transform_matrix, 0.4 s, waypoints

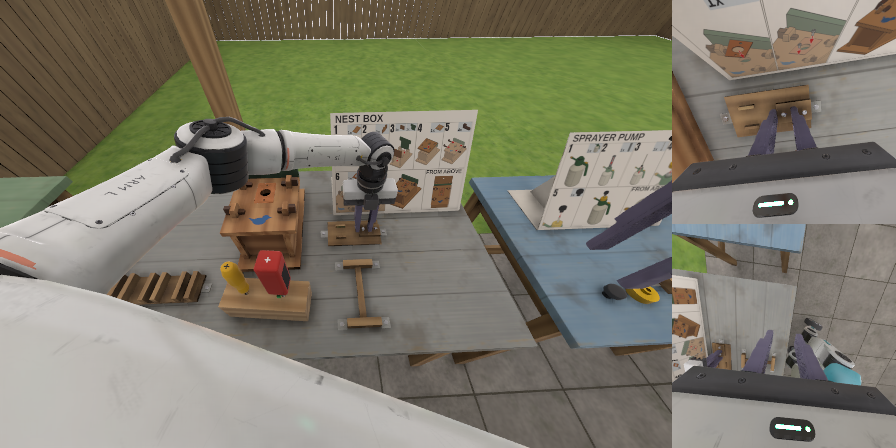R 369 -264 327, 0 0 -100, -95 -32 0, 40. L 559 64 31, 0 0 -100, 34 -94 0, 26. Base. Head 17 52. Camera 142 22 563, 59 18 -78, 29 -96 0
right matrix: 0.316 -0.949 -0.003 0.369 -0.949 -0.316 0.004 -0.264 -0.005 0.002 -1.000 0.327; gripper: 0.040
left matrix: 0.941 0.340 -0.002 0.559 0.340 -0.941 -0.001 0.064 -0.002 0.001 -1.000 0.031; gripper: 0.026
base: 0.000 0.000 0.000
head: 0.299 0.902

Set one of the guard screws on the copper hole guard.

left matrix: 0.941 0.338 -0.001 0.559 0.338 -0.941 -0.001 0.064 -0.001 0.001 -1.000 0.031; gripper: 0.000
head: 0.298 0.902
